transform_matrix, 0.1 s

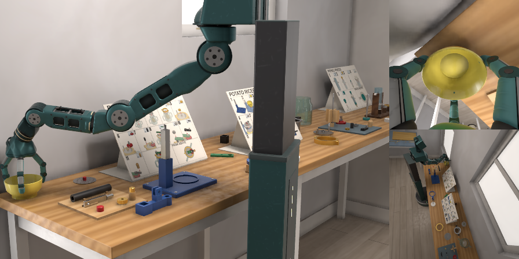R 669 195 45, 0 0 -100, -100 -7 0, 109, tips 0 -63 153, 54 31 152, -54 31 152. Base. Camera -420 1487 567, 35 -91 -21, -93 -35 0
matrix: 0.073 -0.997 0.001 0.669 -0.997 -0.073 0.000 0.195 0.000 -0.001 -1.000 0.045; gripper: 0.109; thumb: 0.000 -0.063 0.153; index: 0.054 0.031 0.152; middle: -0.054 0.031 0.152
base: 0.000 0.000 0.000

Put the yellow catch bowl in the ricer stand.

matrix: 0.073 -0.997 0.003 0.669 -0.997 -0.073 0.001 0.196 0.000 -0.003 -1.000 0.066; gripper: 0.094; thumb: 0.000 -0.052 0.153; index: 0.038 0.022 0.152; middle: -0.038 0.022 0.152
base: 0.000 0.000 0.001
